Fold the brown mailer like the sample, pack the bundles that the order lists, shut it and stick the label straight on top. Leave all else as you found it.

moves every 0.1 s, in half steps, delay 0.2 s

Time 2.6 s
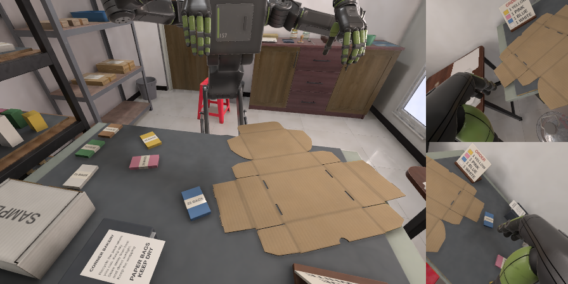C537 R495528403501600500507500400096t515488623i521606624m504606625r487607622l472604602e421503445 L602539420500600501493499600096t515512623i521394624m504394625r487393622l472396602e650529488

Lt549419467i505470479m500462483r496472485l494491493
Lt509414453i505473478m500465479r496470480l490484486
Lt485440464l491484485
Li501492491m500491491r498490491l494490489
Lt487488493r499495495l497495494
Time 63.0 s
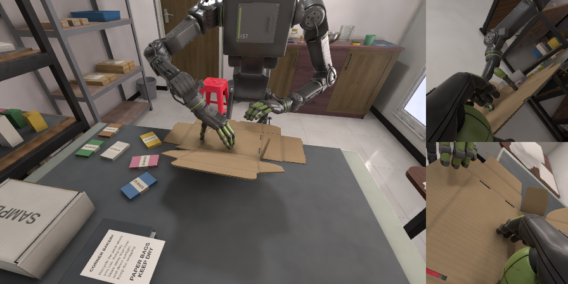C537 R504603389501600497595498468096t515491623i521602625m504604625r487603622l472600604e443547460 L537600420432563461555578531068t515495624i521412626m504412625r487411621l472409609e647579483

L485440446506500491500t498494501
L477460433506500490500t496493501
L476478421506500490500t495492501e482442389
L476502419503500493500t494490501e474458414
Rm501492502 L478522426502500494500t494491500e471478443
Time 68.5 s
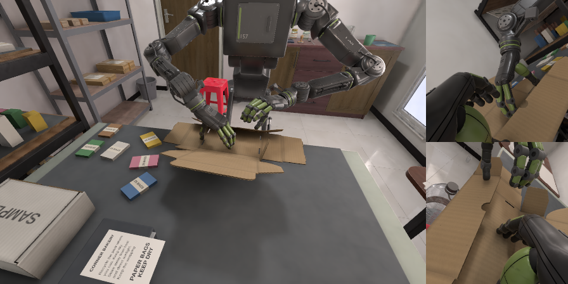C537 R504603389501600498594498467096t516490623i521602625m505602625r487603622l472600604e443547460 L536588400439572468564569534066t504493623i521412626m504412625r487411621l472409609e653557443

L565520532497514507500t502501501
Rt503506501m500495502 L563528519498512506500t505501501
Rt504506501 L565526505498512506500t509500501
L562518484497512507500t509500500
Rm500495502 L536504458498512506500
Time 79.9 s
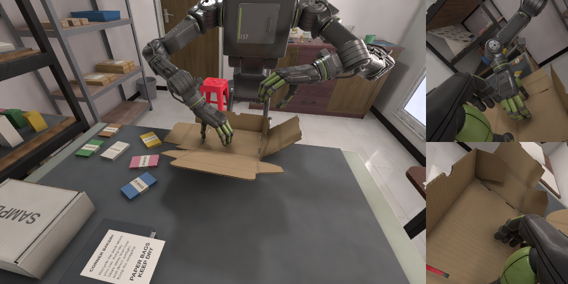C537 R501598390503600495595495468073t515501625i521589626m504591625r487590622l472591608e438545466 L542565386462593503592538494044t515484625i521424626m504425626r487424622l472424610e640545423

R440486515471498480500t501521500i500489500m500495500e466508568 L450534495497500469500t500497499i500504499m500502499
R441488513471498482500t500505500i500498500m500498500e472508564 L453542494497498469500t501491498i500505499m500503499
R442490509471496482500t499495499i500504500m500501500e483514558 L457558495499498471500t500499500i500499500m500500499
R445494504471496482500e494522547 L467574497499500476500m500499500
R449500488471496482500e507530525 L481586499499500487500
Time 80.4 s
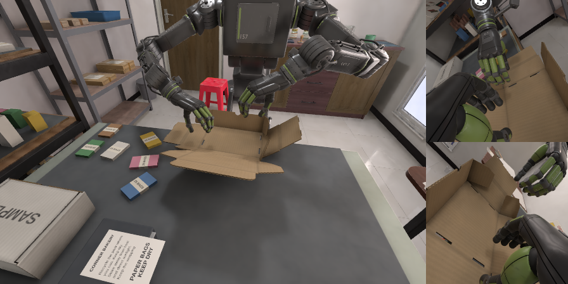C537 R485592393521593469592470474056t516514625i521583626m504586625r487589622l472591608e429548484 L529575385491600501599509494031t515476624i521431625m504429625r487427622l472425609e622541414

R454508469470492484500t500498500 L495592502498500495500
R463516446471488486500 L502590501
R473522433475488488500 L503578499
R483520441482490491500 L502554501
R489514459487494495500 L501530503
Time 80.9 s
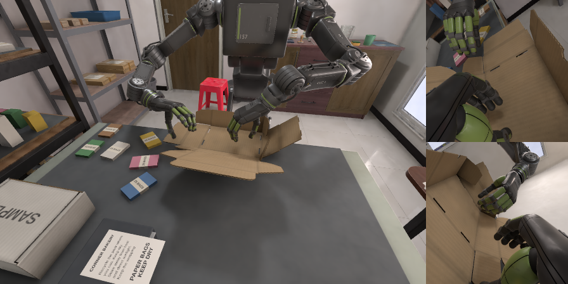C537 R473594384539577449586450491068t515505625i521588626m504588625r487589622l472591608e437557479 L526598385501600500600499494036t515479625i521427625m504428625r487427622l472425609e616550416

R495506481492498499500 L505520504
R499502493 Lt499498500
hold
Li500501500
hold
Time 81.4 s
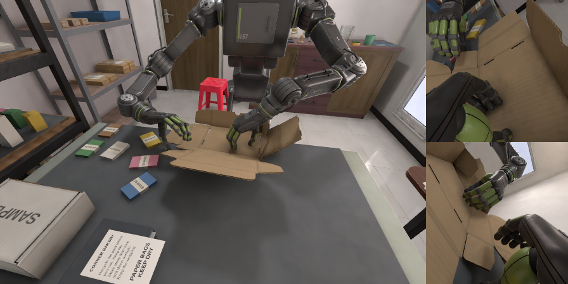C537 R472596377544570444584446499068t515505625i521588626m504588625r487589622l472591608e442558471 L526602384500600499600500494037t515480624i521427625m504428625r487427622l472425609e615550417

Lt499497500
R510500497501498498500
R524500494500496496500 L507522505
R533490505499496491500 Lt499496500
R532474528502494486500e488506525
R531464545506494485500
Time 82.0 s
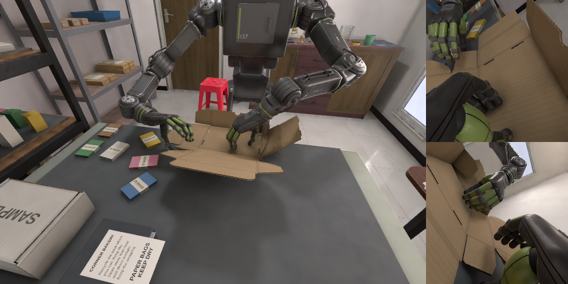C537 R476596376548568445583444501068t515505625i521588626m504588625r487589622l472591608e444559470 L526602384500600499600500494037t515480624i521427625m504428625r487427622l472425609e615550417

R535462553512494487500t501501500
R545464544516496487500
R555466529520494487500t502502500 Lt499495500
R562474508516492487500 Li500502500
R565482488510492487500
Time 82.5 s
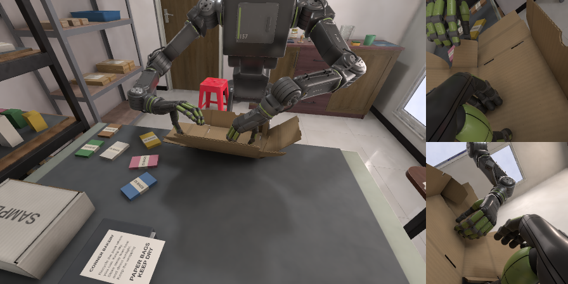C537 R486586387558568455575434498069t514504624i521588626m504588625r487589622l472591608e439560479 L525602384500600499600499494037t515480624i521427625m504428625r487427622l472425609e615550417

R564496470503492486500t502501500e535510456 Lt499495500
R557512456500494489500
R541520456497498490500
R529518466
R510504485500500496500 Li501503500
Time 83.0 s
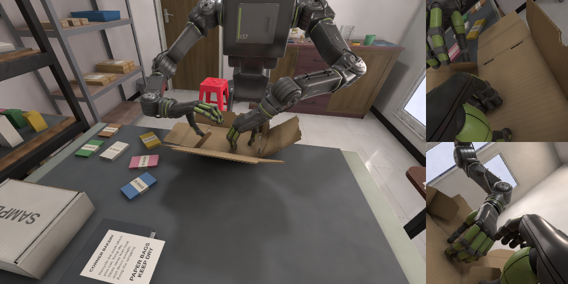C537 R501586380568563461568426499068t516506624i521588626m504588625r487589622l472591608e448562468 L526602384501600499600499494037t515479625i521427626m504428625r487427622l472425609e615550417

R491488511503502499500t499500500 Lt499495499
R471476536509508499500
R452466554514512497500 Lt498495499
R439464566517518494500e432484589
R435474571518522492500 L505522504i500503499
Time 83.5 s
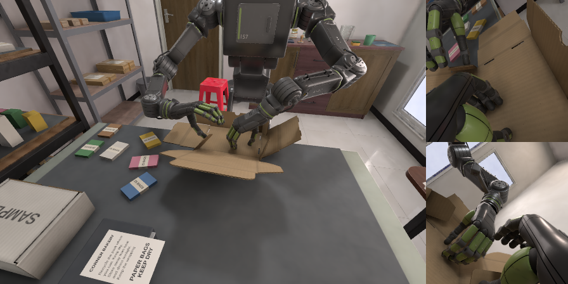C537 R497583385567563461566425492067t516506624i521588626m504588625r487589622l472591608e443562475 L526602384500600499600500494037t516479624i521427626m504428625r487427622l472425609e615551417

R440490579518524492500e451490612
R450508588517526496500e461492622
R459518591513526499500e477492627 Lt498494500
R465524594513526501500e492494626
R477534594509526499500
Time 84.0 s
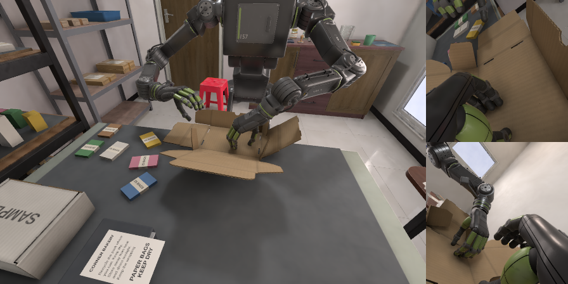C537 R482582406560567456557426466067t516506624i521588626m504589625r487589622l472591608e431559506 L526602384501600499600499494035t515479624i521429625m504428625r487427622l472425609e615550417

R497544594504526495500 Li499500501
R521550582500524494500e548526610 Li499498501
R541550560496522494500
R550538525495518496500
R552516484 Li500497500
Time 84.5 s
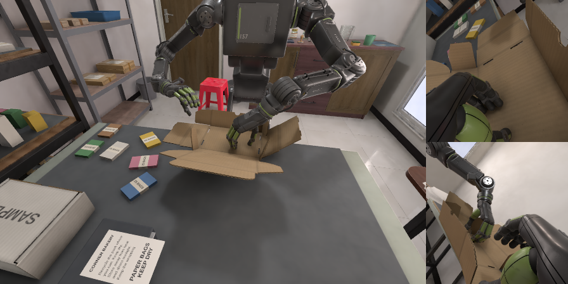C537 R482592428551566444545425452067t516506624i521588626m504589625r487589622l472591608e440563536 L526602385501600499600499494034t514479624i521430625m504428625r487427622l472425609e615550417

R535498451501498498500 Li501496500
R506484436501490498500
R496478429502484501500 Lt500496500
R505478429503478503500e469492401
R524482434504472506500t499500500e476490398 Li500498501
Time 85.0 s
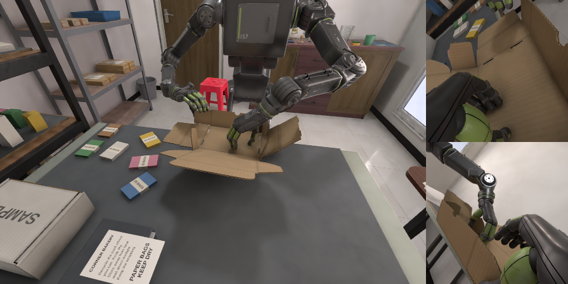C537 R489591417553565445545424454068t516505624i521588626m504589625r487589622l472591608e440568525 L526602385501600499600499494035t514478624i521428625m504428625r487427622l472425609e615550417

R545484447506470507500e487494404
R560486464506470507500e498496415
R566490481505468509500e501496427
R567496499504468510500t501502501e506496438 Lt500496499
R566506514506470511500t502503501e509498452
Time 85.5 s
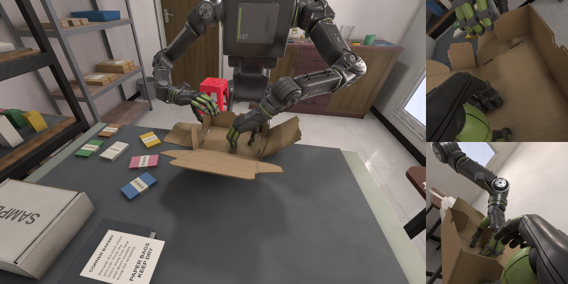C537 R501588406561571465561429465069t514504624i521588626m504589625r487589622l472591608e437566500 L526602385501600499600499494035t515479625i521428625m504428625r487427622l472425609e615550417

R559510519505474509500e509498463 Li499497500
R545510516503480508500
R528506511502488505500
R511502504t502502500
Li500501500
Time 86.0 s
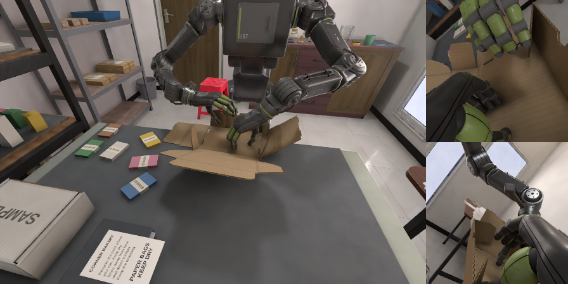C537 R514590411561577480573436477068t514505625i521588626m504589625r487589622l472591608e438565491 L526602385500600500600500494036t515479624i521427625m504428625r487427622l472425609e615550417

Rt502502499 Lt501492499i500504500m500501500
Lt501486498i500507499m500503500
Li500508499
Rt501500500
R501498498 Lt500494499i500502500
Lt500499500i500500501m500499500
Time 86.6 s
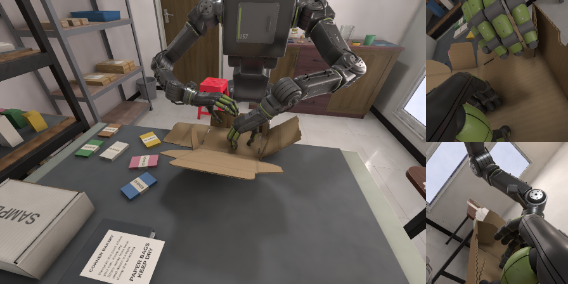C537 R515591411561577481573436477066t515507624i521588626m504589625r487589622l472591608e439565491 L526602384500600499600500494026t515472623i521431625m504431625r487427622l472425609e615551417

Lt500503501i500498501
R502500501t501500501 Lt500505501m500497500
Rt501499501 Lt500506501i500496500
R501498498 Li500496501m500498501
R487490490499506497500 Lt500507502i500495501
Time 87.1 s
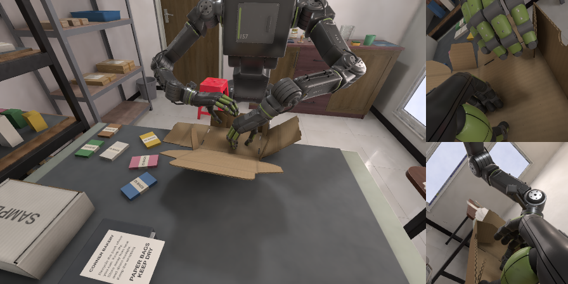C537 R514590411561577481573436477067t515506624i521588626m504589625r487589622l472591608e439565491 L525602384499600500600501494023t515470622i521433624m504429624r487427622l472425609e615551417

R471480482498512495500t500499500
R454472471497518492500
R438466460496524490500t500499499
R428470454496528490500 Lt500508502
R426476459496528490500t499500500
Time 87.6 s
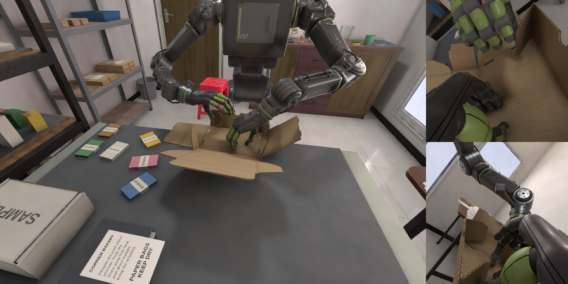C537 R507586405562573473567432471068t516505625i521588626m504589625r487589622l472591608e437565494 L525602384499600499600501494024t515470622i521433624m504429625r487427622l472425609e615551417

R428486501495526491500
R439496549496526494500e477486590
R476506581497526497500e478480614
R517512593498526499500
R548518588500526500500
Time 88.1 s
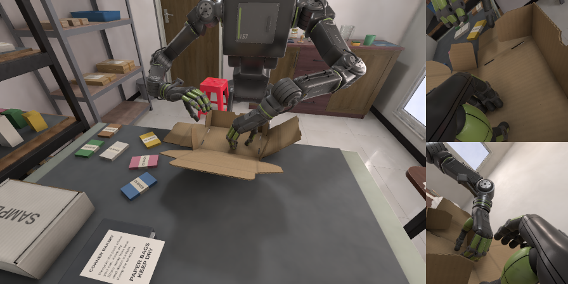C537 R489582405559567455553426459068t515505625i521588626m504589625r487589622l472591608e433562511 L525602384499600499600501494024t516470623i521433624m504429625r487427622l472425609e615551417

R564522571502526501500 L509520504
R579526540502524501500
R581524509501520503500
R556508477502512501500
R525490460502506501500
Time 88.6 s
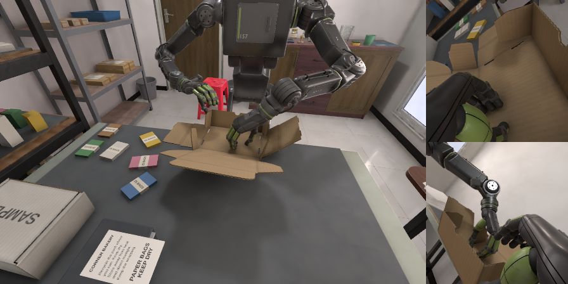C537 R503587423546567443542426447068t515505625i521588626m504589625r487589622l472591608e436563526 L525602385499600499600501494024t515470623i521432624m504429625r487427622l472425609e615551417

R505486461
R497488475
R490496503498498499500t500501500
R477502525496496499500
R449508529498494499500e532524575
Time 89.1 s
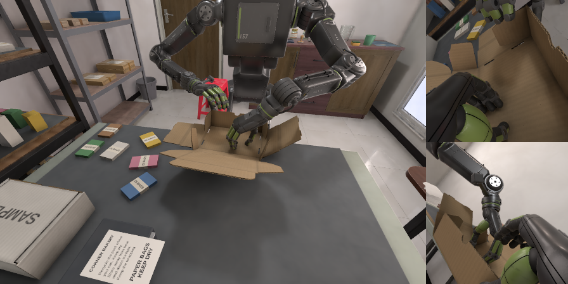C537 R508586415543568441541427445069t515504625i521588626m504589625r487589622l472591608e432560517 L525602384499600499600501494024t515470623i521432624m504429625r487427622l472425609e615551417

R419508519498494499500e525510562
R402504504497492497500e516504536
R397502493499492497500
R396502486498492499500
R396504486498492499500
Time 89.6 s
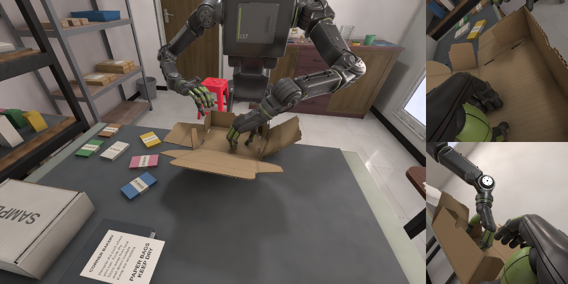C537 R489587421548566442542425449068t515505625i521588626m504589625r487589622l472591608e438563530 L525602385499600499600501494024t515470623i521432624m504429625r487427622l472425609e615551417

R397506489498492499500
R403512489500494500500
R426542490500498500500
R454570490
R497578490500502500500
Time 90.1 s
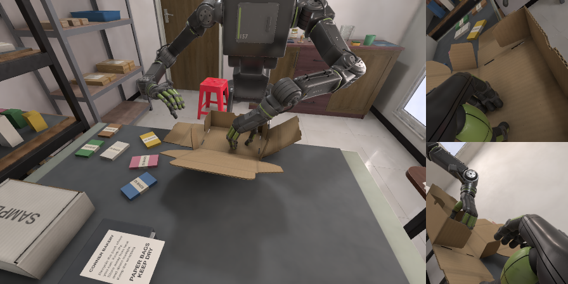C537 R462590418552564444544423453068t515505625i521588626m504589625r487589622l472591608e438565524 L525602385499600499600501494024t515470623i521432624m504429625r487427622l472425609e615551417

R529562488
R546512486
R548462487502498501500
R541426490502492501500
R533414492500488500500e466466499
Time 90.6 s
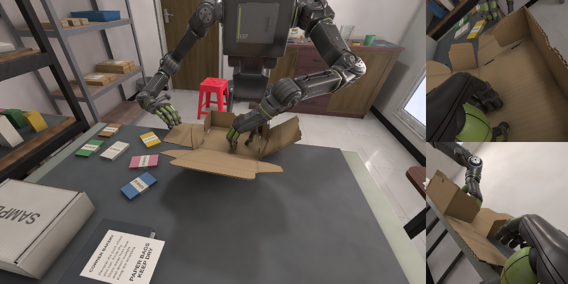C537 R465602415553564444544423453068t515505625i521588626m504589625r487589622l472591608e443571521 L525602385499600499600501494024t515470623i521432624m504429625r487427622l472425609e615551417

R538408492498486499500t502502500
R548412489500486500500t502503500
R558422485500486500500
R568428482501484498500t503504500
R577444479501484498500e487490456
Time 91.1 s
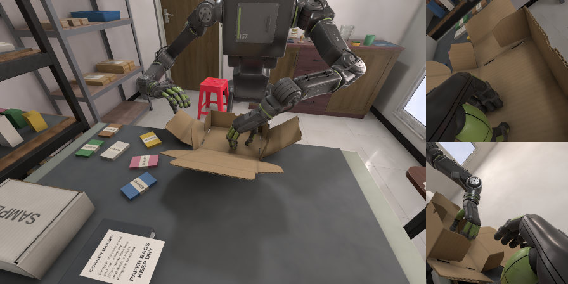C537 R475580413558565450549424458070t514503624i521588626m504589625r487589622l472591608e435563517 L525602385499600499600500494025t515471623i521432624m504430625r487427622l472425609e615551417

R584458478498486499500e496498451
R589474478498488499500
R590486476501488498500t502501501
R573494480501490498500
R546498486500494500500
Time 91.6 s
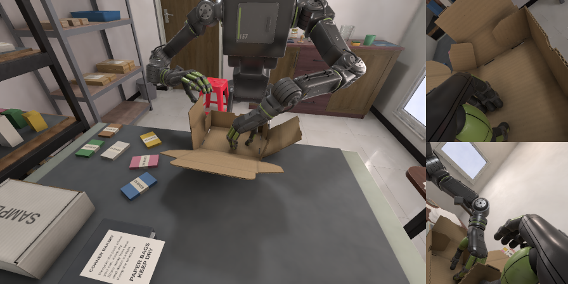C537 R497568408564565458554424465066t515507624i521588626m504589625r487589622l472591608e435564503 L525602384499600499600500494025t515471623i521432624m504430625r487427622l472425609e615551417

R503500497501496503500t502501500
R464500503503496508500
R430502508507494514500t501502500e469462507
R412506510510492517500e465454507
R406514509511490520500t499500500e470458501
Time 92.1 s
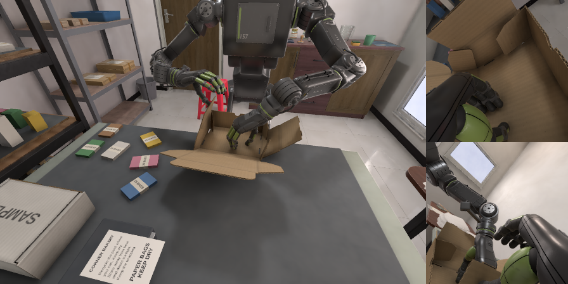C537 R499568406564568464559427467067t517506625i521588626m504589625r487589622l472591608e433561500 L525602384499600499600500494025t515471623i521432624m504430625r487427622l472425609e615551417

R406518508510488523500e477462493
R404514509509486525500t499499500e480462485
R406506509510484523500t499499500e483464478
R405504511510482523500t499499500e487468473
R405506511508482523500e490470470
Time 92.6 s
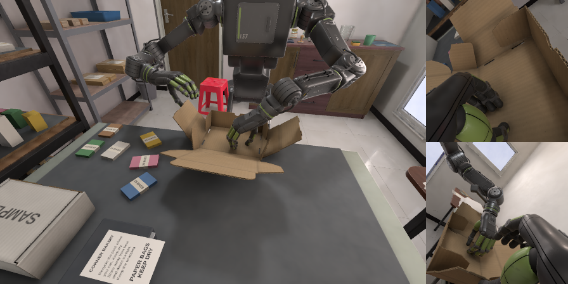C537 R473573410552582477576443468067t516506625i521588626m504589625r487589622l472591608e427550498 L525602384500600499600500494025t515471623i521432624m504430625r487427622l472425609e615551417

R420528511507486520500
R436550509507490520500
R461556506505496515500
R481544503503498510500
R495526502
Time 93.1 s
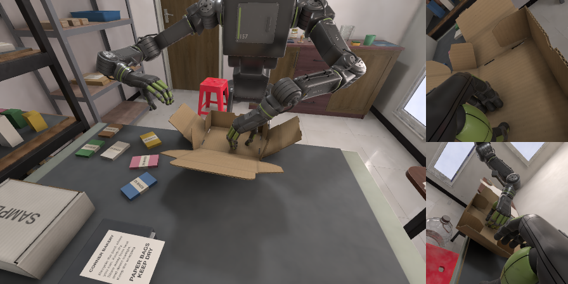C537 R451581413538592489588460475068t515505625i521588626m504589625r487589622l472591608e426547492 L525602384500600499600500494025t515471623i521432624m504430625r487427622l472425609e615551417

hold
hold
hold
hold
hold
hold
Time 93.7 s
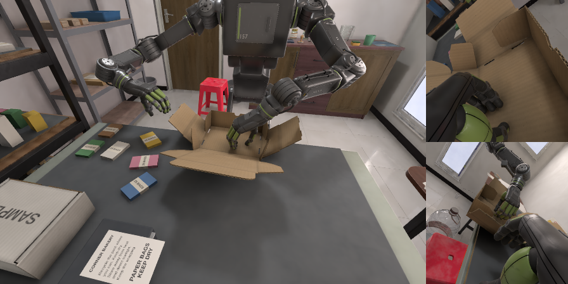C537 R449585413536593490589463476068t515505625i521588626m504589625r487589622l472591608e426548492 L525602384499600499600500494025t515471623i521432624m504430625r487427622l472425609e615551417

hold
R516506498t500504500i500496500m500495500r500495500l500494501 L507498503
R528514494499502497500 L507472503t500509502i500494501m500496501r500498500l500498500
R535526493500500496500t500504500m500495500r500495500 L506434502t500509501i500494501m500495500r500497500l500497500
R536532495500500496500m500499500 L504402501t500506500i500495500m500496500r500497500l500497500e510456480
R529530499499500497500t500514499i500493500m500496500 L510402491504504501500r500498500l500498500e501448477
R520522499t500505500i500497500m500498500 L517416474509508499500e489454480
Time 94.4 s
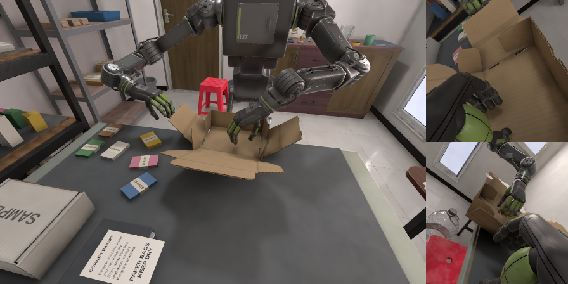C537 R455591412538592490588460475059t516509625i521584626m504583625r487584622l472585609e428551492 L526591384500600500600500494041t515481624i521425626m504425625r487424622l472422609e617546415

R511510500t501516498i500491499m500495499 L529446449514514497500
Rt499494500i500502500m500501500 L537478431519520497500
Rm500502500 L537500435520520499500
Ri500505500m500503500 L532508448515516500500
Rt500496500m500502500 L529512455512512498500
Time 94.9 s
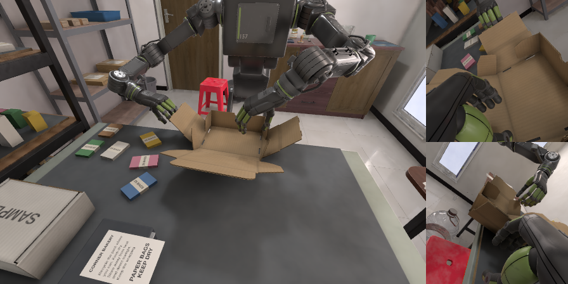C537 R458594411539592489588460475050t515515624i521580626m504581625r487583622l472585609e429553492 L533579371503599513598500481044t515483624i521424625m504424625r487423622l472422609e608536410

L523522470510510497500
L516544491505506498500
R502498501 L512550503
L510540506500500500500
L506522507
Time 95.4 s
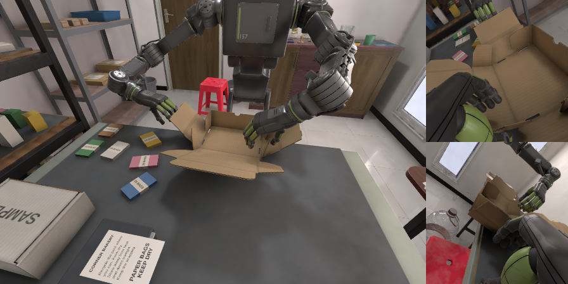C537 R458594411539592489588460475056t515512624i521582625m504583625r487583622l472585609e429553492 L538588365506598520596500473044t515483624i521424625m504424625r487423622l472422609e595534410

Rm500499500 L502510505
hold
hold
hold
hold
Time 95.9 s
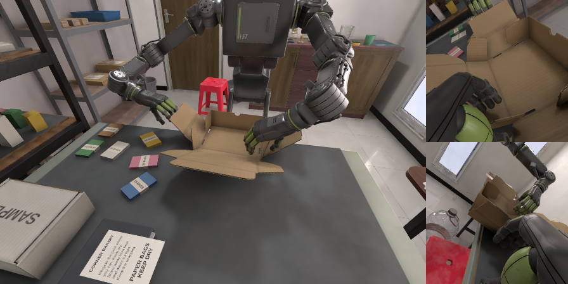C537 R458594411539592489588460475056t515511624i521582625m504582625r487583622l472585609e429553492 L538591365505598520596500473044t515483624i521424625m504424625r487423622l472422609e595536410

hold
L505496504
R503498503 L507494505
hold
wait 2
Lt500494500i500505500m500505500r500505500l500504500
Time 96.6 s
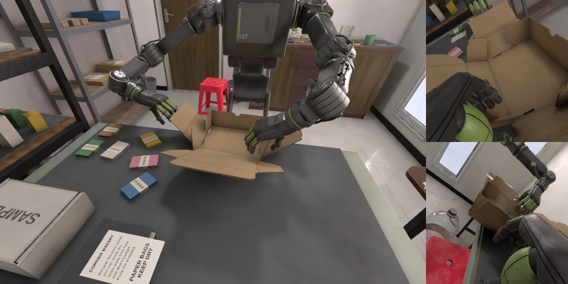C537 R458594412539591489588460475056t515511624i521582625m504582625r487583622l472585609e429553492 L539590366505598520596500473044t515483624i521424625m504424625r487423622l472422609e596536410

hold
Lm500505500r500505500l500504500
Lt500496500i500504500m500505500r500505500l500505500
Lt500496500i500504500m500505500r500505500l500505500
Li500504500m500505500r500505500l501505500
Lt500496500i500504500m500505500r500505500l501506500
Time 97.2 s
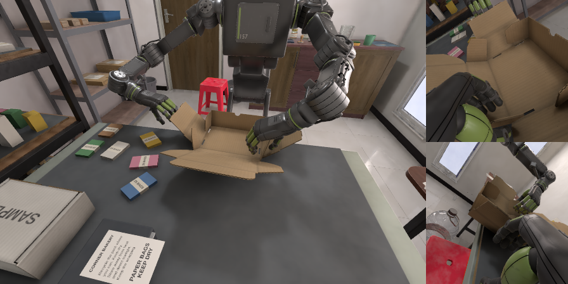C537 R458594412539592489588460475056t515511624i521582625m504582625r487583622l472585609e429553492 L539590366505598520596500473029t515475624i521431625m504432625r487432622l472429609e596536410

Lt500496500i500504500m500505500r500505500l500505500
Lt500496500i500504500m500505500r500505500l500505500
Lt499496500i500504500m500505500r500505500l500506500
Lt499496500i500504500m500505500r500505500l500506500
Lt500495500i500505500m500506500r500505500l500506500
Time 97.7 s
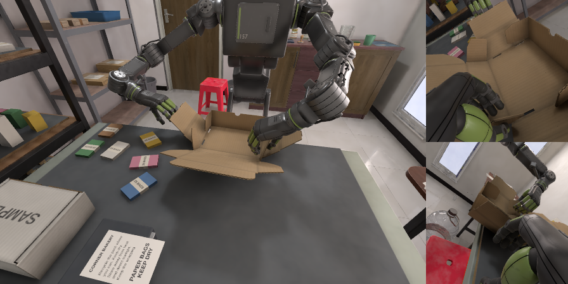C537 R458594412539592489588460475056t515511624i521582625m504582625r487583622l472585609e429553492 L539590366505598520596500473016t515470624i521437625m504440626r487439622l472437610e596536410

Lt500495500i500505500m500506500r500505500l500506500
Lt500495500i500505500m500506500r500505500l500506500
Lt500495500i500505500r500505500
Lt500499500i500505500m500501499r500501500
Lt500500499i500505500
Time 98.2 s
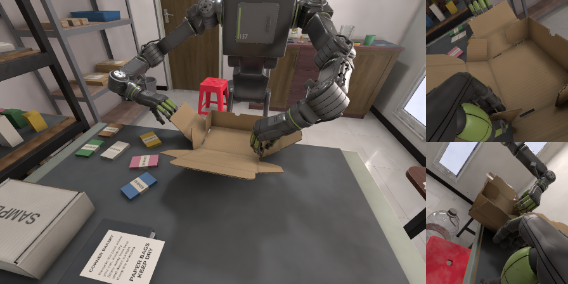C537 R458594412539592489588460475056t515511624i521582625m504582625r487583622l472585609e429553492 L539590366505598520596500473004t515464625i521444625m504447626r487446622l472447610e596536410

Lt500491498i500502499m500504499r500503499l500504500
Lt502481493i500506496m500507497
Lt503472488i499510494m501509496r501505498
Lt503473488i499512494m501510495r501506497
Li499514494m501510495r501505498
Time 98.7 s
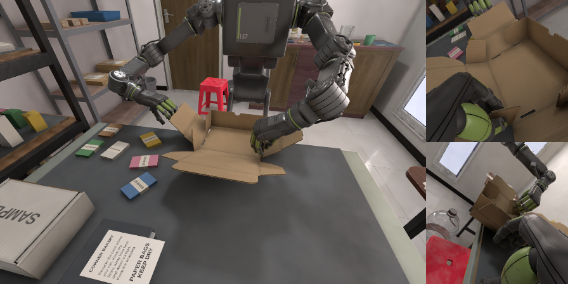C537 R458594412539592489588460475056t515511624i521582625m504582625r487583622l472585609e429553492 L539590366505598520596500473000t516460624i521447624m504448626r487448622l472451610e596536410

Lt502476489r501503499
L501496503i500515493
hold
hold
hold
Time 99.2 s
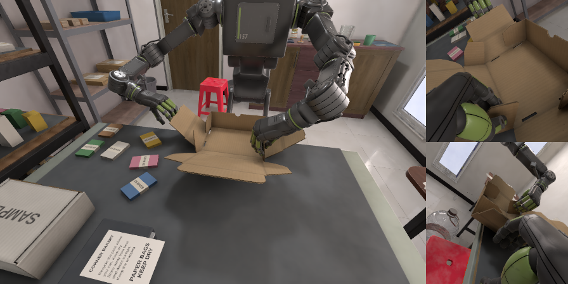C537 R458594412539592489588460475055t515511624i521582625m504582625r487583622l472585609e429553492 L539590366505598520596500473000t517460624i523447625m504449626r488450621l472451610e596536410

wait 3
R504494501
R511488500
R519478497 L500498504498500499500
R531468493 L504498510493500501500
R535462493 L510500519485500505500
